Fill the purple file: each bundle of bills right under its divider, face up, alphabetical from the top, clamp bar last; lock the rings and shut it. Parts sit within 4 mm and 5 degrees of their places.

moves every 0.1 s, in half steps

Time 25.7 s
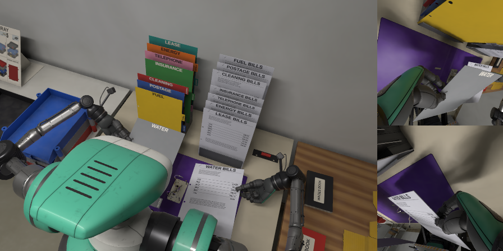C551 R554759378400503495503600494000t514542624i520553625m505552624r489543556l480537555e577728299 L448736418569510428481407470000t514459624i526449625m502449624r490460561l480463556e350713383

hold
hold
hold
hold
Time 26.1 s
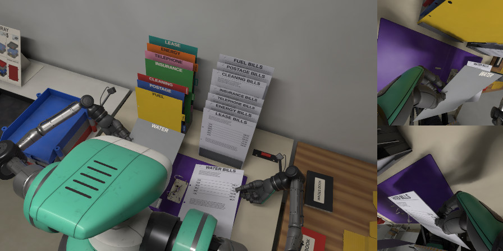C551 R554759378400503495504600494000t514542624i520553625m505552624r489543556l480537555e576728299 L448736419568509428481406470000t514459624i526449625m502449624r490460561l480463556e351714384

hold
R492502503502504502500 L513498494
R483506509506508501500 L528498488
R479510511508510501500 L550498480500498500500
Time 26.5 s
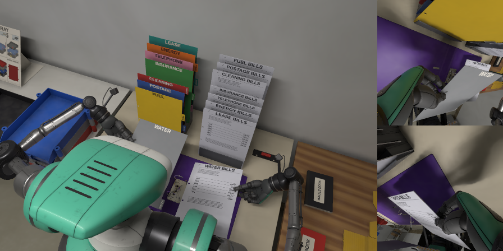C551 R552760379400503499503600497000t514542624i520553625m505552624r489543556l480537555e576729298 L452736417568509428481406470000t514459624i526449625m502449624r490460561l480463556e352715384

R479512511508510501500 L563500476
R487514506 L576500470
R492518503 L582500467
R498518500 L586498467500498500500
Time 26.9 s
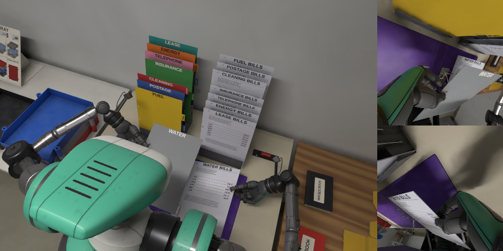C551 R550764380400503502503600500000t514542624i520553625m505552624r489543556l480537555e575730296 L467736411569510428482406470000t514459624i526449625m502449624r490460561l480463556e358721389

R498516500500502500500 L586500467
R500518500500502498500 L586500467500498500500
R498522500497500496500 L584500467500498500500
R500524500497500496500 L584498467
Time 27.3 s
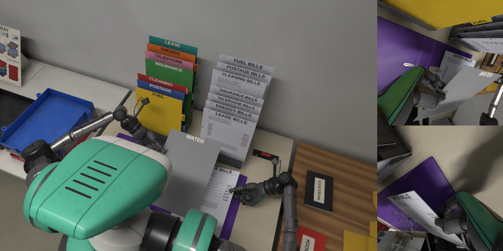C551 R549768380400505503505600499000t514542624i520553625m505552624r489543556l480537555e575731296 L485736404570510429482406470000t514459624i526449625m502449624r490460561l480463556e370728395

R498522500499500496500 L582498467500496500500
R500516498500500498500 L576500470
L565500474e550508521
L548498481
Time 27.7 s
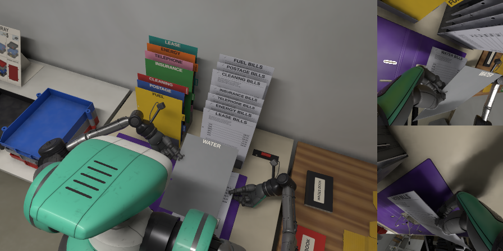C551 R549771380400506503506600498000t514542624i520553625m505552624r489543556l480537555e574732296 L500736399570510430483406469000t514459624i526449625m502449624r490460561l480463556e382732399

L532498487
L515500494
R498498500
hold
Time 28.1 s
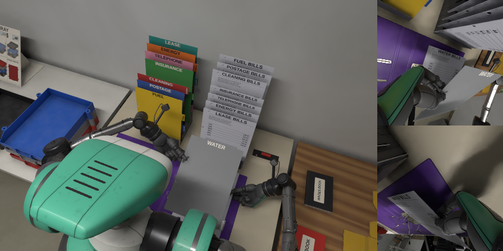C551 R549771380400506503506600498000t514542624i520553625m505552624r489543556l480537555e574732296 L503736397571510430483406469000t514459624i526449625m502449624r490460561l480463556e385732401

L500498500
Rt503523490i500488495m500489494l500500501
R500498500499500494500t501508497i500496498m500496498l500500501
R500498500500502488500t500499500i500501500m500501500l501500500
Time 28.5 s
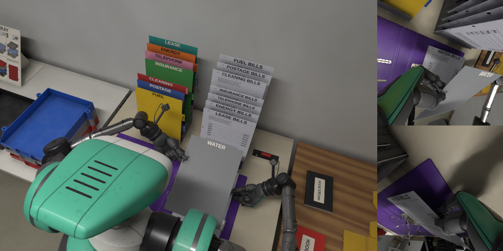C551 R549771380400509503509600498000t514541624i520553625m505552624r489543556l479537556e574732296 L503736398571510430483406469000t514459624i526449625m502449624r490460561l480463556e385732401

R500498498499504478500t500499500l501500500
R497502496498506472500t500499500i499502500m500502500
R499506496496508462500t500499500i499502500m500502500
R499508496495510456500t500494500i500506500m500506500r500499501l500500501
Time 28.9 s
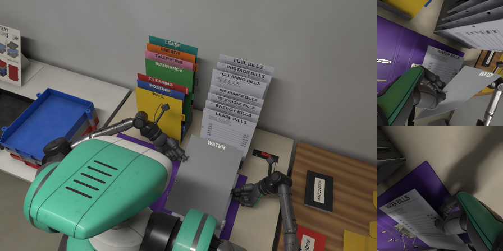C551 R549772380405530507530595496002t514539624i519556625m505555625r489543556l480537555e577727293 L503736397571510430483406469000t514459624i526449625m502449624r490460561l480463556e385732401

R501504496497510452500t501489500i502511500m500513500r500499502
R499502494497510452500i503509500m501514500r500499505
R501500494497510456500t501493500i503506500m502512500r501497505l500501501
R501500496497508464500m501502501r500498506
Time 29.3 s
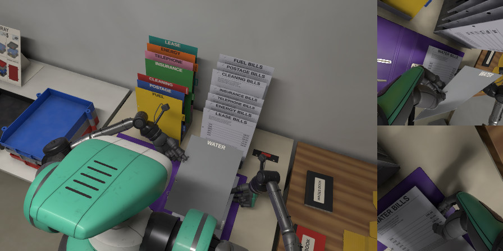C551 R550774379420559513558581491025t514528624i522567626m506571625r490541561l479537557e579720290 L503736397571510430483406469000t514459624i526449625m502449624r490460561l480463556e385732401

R507500495499504478500i502500500m501497501r500499505l500501501
R513500494
R517500491500500498500i502500500r500500502l500500501
R517498491l500501501
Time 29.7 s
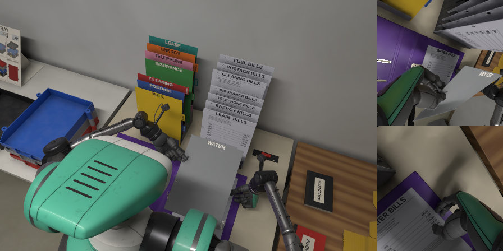C551 R553774378424564513563577489024t515527624i524567626m507567626r490540565l478538558e580718289 L503736397571510430483406469000t514459624i526449625m502449624r490460561l480463556e385732401

R523490490i500500499r500500501
R529478490500500502500i499500500l501501501
R527466490505496507500
R519456491510490511500
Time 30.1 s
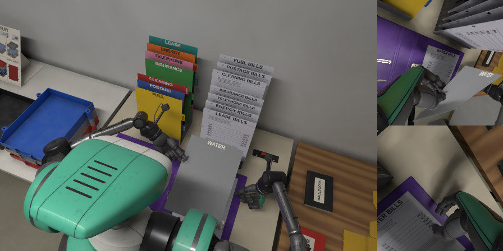C551 R558770376422561513561579492024t515527624i524567626m507567626r490540566l479539559e581712286 L503736398571510430483406469000t514459624i526449625m502449624r490460561l480463556e385732401

R513442494517486518500l500500501
R512426496522482525500
R512410498527476530500
R510400500531472534500
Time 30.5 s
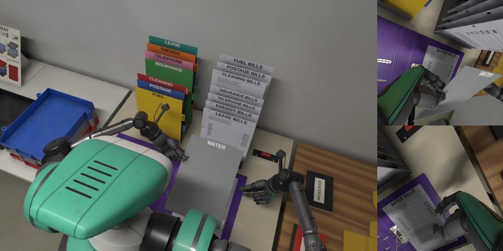C551 R560753375411545510546588513024t515527624i524567626m507567626r490540566l479539560e582698282 L503736397571510430483406469000t514459624i526449625m502449624r490460561l480463556e385732401

R510406500531476532500
R504420501527480528500
R487440506519484521500
R466458513512488514500
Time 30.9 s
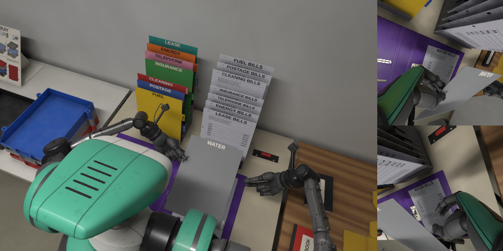C551 R559738376404528504528590533024t515527624i524567626m507567625r490540566l479539560e581690282 L503736397571510430483406469000t514459624i526449625m502449624r490460561l480463556e385732401

R446478520
R437488524
R442496521
R458498516
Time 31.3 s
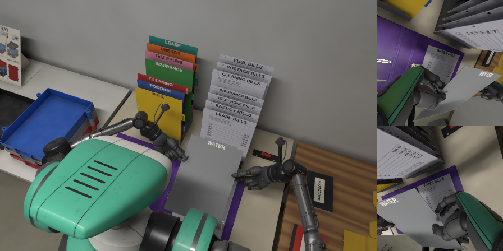C551 R547735380404526503526590535024t515527624i524567626m507567625r490540566l479539560e582701283 L503736397571510430483406469000t514459624i526449625m502449624r490460561l480463556e385732401

R477500510
hold
hold
R500498498
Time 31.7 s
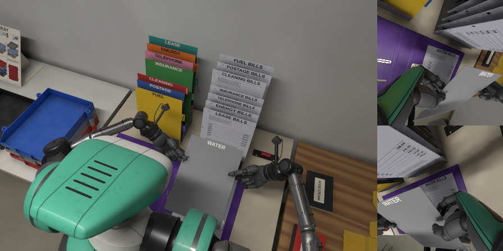C551 R546735381404526503526590535024t515527624i524567626m507567626r490540566l479539560e582704285 L503736397571510430483406469000t514459624i526449625m502449624r490460561l480463556e385732401

hold
hold
Rt500502500i500496500m500497500
Rt500505500i500494500m500494500
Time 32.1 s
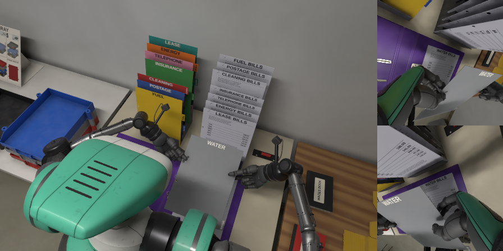C551 R546735381404526503526590535022t515528624i524565626m507565626r490540566l479539560e582704284 L503736397571510430483406469000t514459624i526449625m502449624r490460561l480463556e385732401

Ri500494500
Rt500504500i500494500m500494500
Rt500504500i500494500m500494500
Rt500504500i500494500m500494500
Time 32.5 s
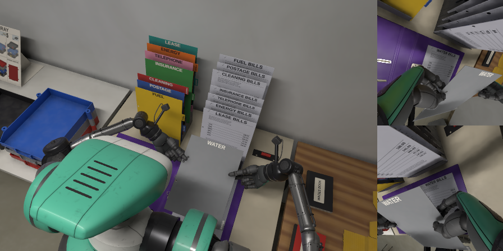C551 R546735381404526503526590535009t515534624i524557626m507557626r490540566l479539560e582704284 L503736397571510430483406469000t514459624i526449625m502449624r490460561l480463556e385732401

Rt500504500i500493499m500494499
Rt500504500i500494499m500494499
Rt500504500
Rt500504500i500498500
Rt501506498i499498499m499498499
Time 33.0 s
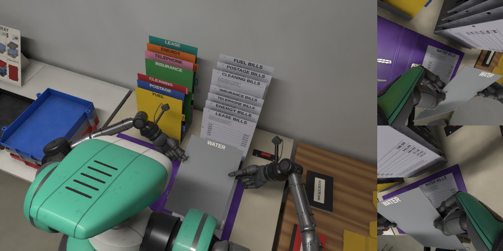C551 R546735381404526503526590535000t515538625i524552626m507552625r490540566l479539560e582704284 L503736397571510430483406469000t514459624i526449625m502449624r490460561l480463556e385732401

Rt502517493i497492497m499493496r500500497l500500498
Rt504528486i496486493m498487492l501500497
Rt504529485i496485492m498486491r500500497
Ri496484493m497485492r500500497l501501497
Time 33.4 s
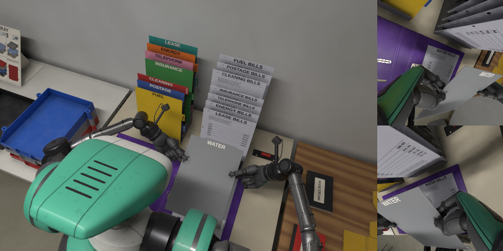C551 R546735381404526503526590535000t516540623i525550625m508551624r490540563l479539557e582704284 L503736397571510430483406469000t514459624i526449625m502449624r490460561l480463556e385732401

Rt503528486i495485493r500500497
Rl500500498
Ri499484492r500500497l500500498
hold
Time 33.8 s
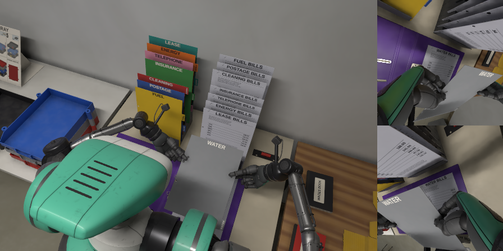C551 R546735381404526503526590535000t516540624i522550625m508550625r490540560l479540554e582704284 L503736397571510430483406469000t514459624i526449625m502449624r490460561l480463556e385732401

Rl502498501
Ri495484492
Ri494486493
Rl501499501
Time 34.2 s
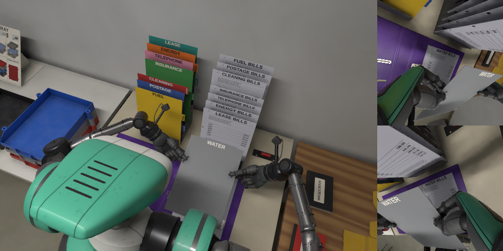C551 R546735381404526503526590535000t516540624i524550625m508550625r490540559l480537555e582704284 L503736397571510430483406469000t514459624i526449625m502449624r490460561l480463556e385732401

hold
Rm497487492
hold
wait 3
R500502500 L500502500t502484494i497508497m502506497l500501500
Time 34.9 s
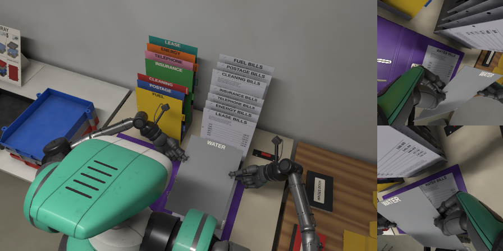C551 R546735381404526503526590535000t516540624i524550625m505550625r490540559l480537555e582704284 L503736397571510430483406469000t514459624i526449625m502449624r490460561l480463556e385732401

R500506500 L500506500t499500500i500501500m500501500l500500501
R500508500 L500508500t500501500i500499500m500499500l500499500
R500506500 L496506501t500501500i500498500m499498500l500499500
R498506500 L485506506t501501499i500497499m499498499
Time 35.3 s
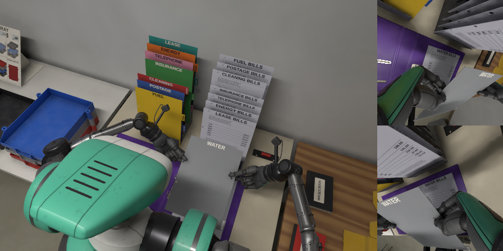C551 R546737381404526503526590535000t516540624i524550625m505550625r490540559l480537555e582704284 L503737398571510430483406469000t514462625i526447625m501447624r490460560l479462556e385732400

R500508500500500502500 L470504515t501502500i500497500m499497500
R508510497495500505500 L453502521i500495500m500496500r500500501l501500501
R515514494487500508500 L443498525i500497500m501498501
R527522490477502511500 L437494526t500501500m502500501r500500502
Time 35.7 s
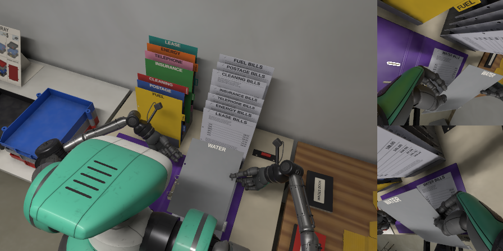C551 R547739380403524502523592531000t516540624i524550625m505550625r490540559l480537555e582707285 L494738401571510430483406469005t515464625i526443625m501443624r490460561l480462556e378731398

R532532487470500515500 L433490524i499499500m503500501r500500502l500500501
R530546487466500517500 L423482526i498499500m503499500r500500502
R523556490466500515500 L413478527r500500502
R513566494469500511500 L403474529m502499500r500500502l500499501
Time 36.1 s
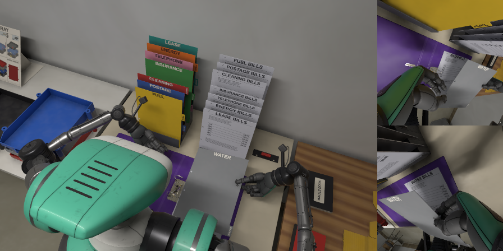C551 R553747378401513498513599510000t516540624i524550625m505550624r490540559l480537555e580717292 L479735407571510430483406469006t515464624i524442625m504443625r490460563l479462557e366726393

R506570499475500508500 L397472530r500500502
R498560502481500505500 L407474526m501499500
R496542503488500502500 L424478522r500500501l500499501
R498522500494500499500 L457488512
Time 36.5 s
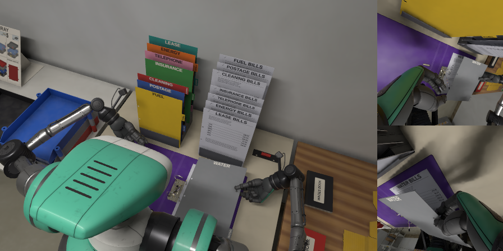C551 R553759378400509496509600496000t516540624i524550625m505550624r490540559l480537555e578724297 L460730412571510430483406469007t515464624i524442625m506442625r490460565l479461558e354717387

R500508500 L484494504l500500501
hold
L500500500
R498500500 L498500502502500500500
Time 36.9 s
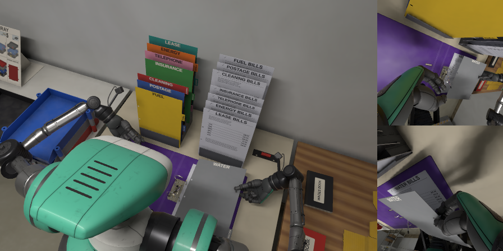C551 R553760378400509496509599495000t516540624i524550625m505550624r490540559l480537555e578725298 L458729413571510430483406469007t515464624i524442625m506442625r490460566l479461559e353716386

R486504504498500500500 L490498514506500499500
R475508508496500499500 L482494529510500497500
R473514510 L469488551513498494500
R479518509498500498500 L460484569519498491500
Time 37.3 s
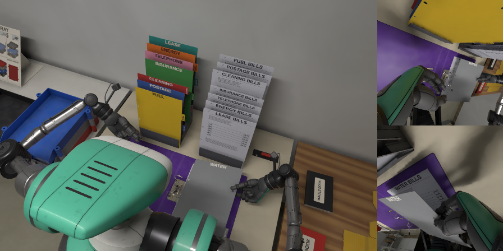C551 R550762380401510496510599493000t516540624i524550625m505550624r490540559l480537555e577726299 L455728419571512431481409464007t515464624i524442625m506442625r490460566l479461559e353715386

R488520504 L448480587525498490500
R494518501 L442478598528498488500e503492506
R498520500498500498500 L440478600530498487500
R500522500497500496500 L444480595530498487500
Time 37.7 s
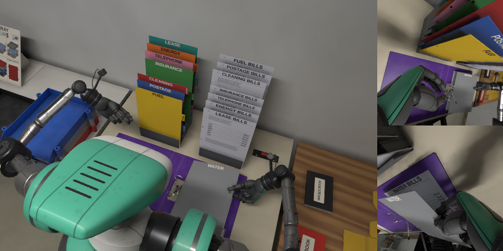C551 R548766380401511496511599492000t516540624i524550625m505550624r490540559l480537555e577728300 L444724438573519435474419447007t515464624i524442625m506442625r490460566l479461559e354714387

R500526500 L457480591528498488500
R500524500499500496500 L471478589530496487500
R500516500 L491476586532496487500
L507476586534496485500
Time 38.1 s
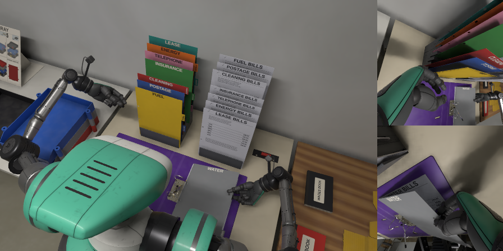C551 R548771380401513496514599491000t516540624i524550625m505550624r490540559l480537555e576729300 L437720456576526441469435431007t515464624i524442625m506442625r490460566l479461559e359716392

L526472589538496482500
L538470593542496482500
L545468596546496481500
L547468598546494481500
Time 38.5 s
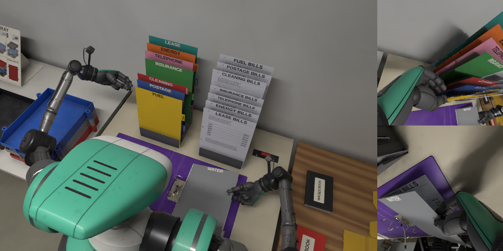C551 R548771380401513496514599491000t516540624i524550625m505550624r490540559l480537555e576729300 L443715475581531450463461416007t515464624i524442625m506442625r490460566l479461559e372718401

L544470590542494482500
L538476575536496484500
L526482555526496488500
R498500498 L518486538517496493500
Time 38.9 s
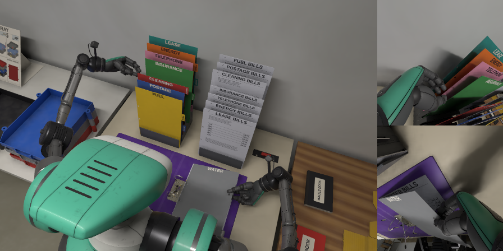C551 R548771380401513496514599491000t516540624i524550625m505550624r490540559l480537555e576729300 L451710491585533460462487408007t515464624i524442625m506442625r490460566l479461559e386715408

L509492519510498497500
L505496505
R500498500
hold
L500500500
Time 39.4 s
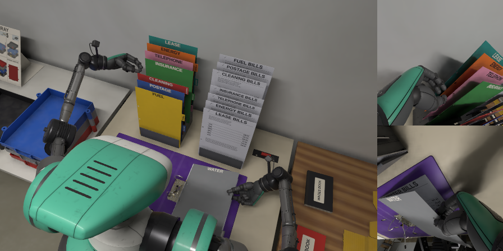C551 R548771380401513496514599491000t516540624i524550625m505550624r490540559l480537555e576729300 L452709494586534462463492408007t515464624i524442625m506442625r490460566l479461559e388714409

hold
R500500500500500498500t501515494i498493497m500493496l500500501
R500498500501502492500t500499500i500499500m500499500l500500501
R498498498502504486500i500501500m500501500l501500500
R497500496503508477500t500499500i500502500m500502500l501500500
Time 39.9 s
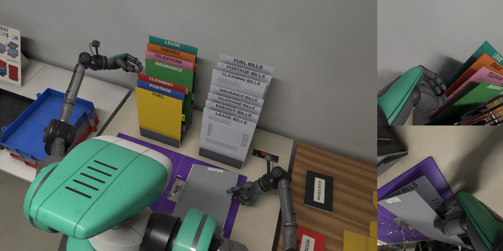C551 R548771380402520498520598491000t515537624i524551625m504551625r490540559l480537556e577727299 L452709494586534462463492408007t515464624i524442625m506442625r490460566l479461559e388714409

R499506496503510469500t500500499i500503500m500503500
R505510493503510463500t500498500i500503500m500503500
R507512493504512459500i500503500m500503500
R509510491504512457500t500499500
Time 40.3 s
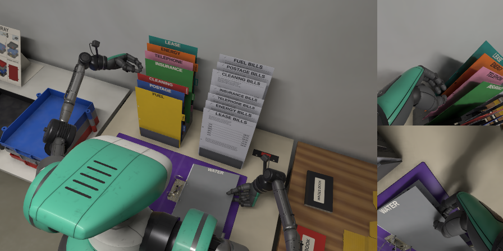C551 R549774379411545506544589491004t515535624i524554625m504555625r490540559l480537556e579722293 L452709494586534462463492408007t515464624i524442625m506442625r490460566l479461559e388714409

R509506491504512459500t500501500
R509504491505512463500
R511504492502508473500m500499500
R513502492500504486500
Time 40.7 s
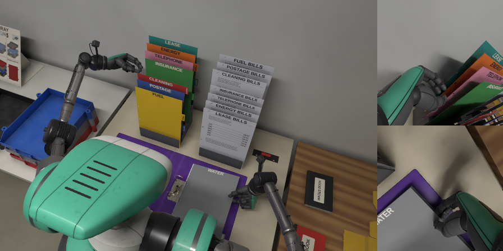C551 R551776378424563513563577489004t515537624i524555625m504555625r490540559l480537556e580715289 L452709494586534462463492408007t515464624i524442625m506442625r490460566l479461559e388714409

R515500494i500499500
R517500493
R521494491
R525486490
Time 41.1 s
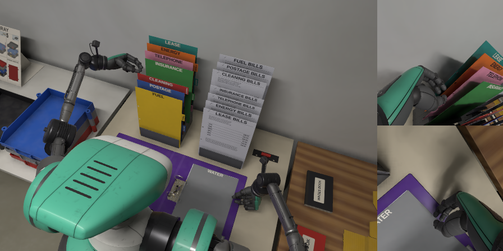C551 R555776376424564513563577489003t515537624i524554625m504554625r490540559l480537556e581713288 L452709494586534462463492408007t515464624i524442625m506442625r490460566l479461559e388714409

R530476496503496504500t500499500i500503500m501502500r500500502l500500501
R529468508505490507500m501503500l500501502
R530460526508484513500m502503500r500501504l500501502
R531454544511478517500r500500504l500501502
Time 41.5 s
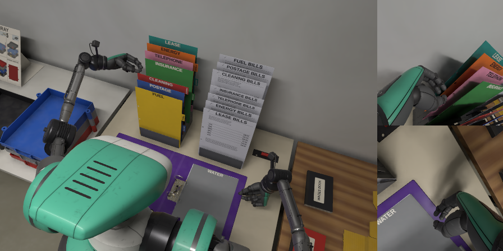C551 R561769379420559509559581497007t515536624i524557625m506557625r490540562l479538558e581712288 L452709494586534462463492408007t515464624i524442625m506442625r490460566l479461559e388714409

R533444560515472522500i499501500r500500504l500501502
R537432571520468527500
R538428575523466529500r500500502
R533430572526466522500
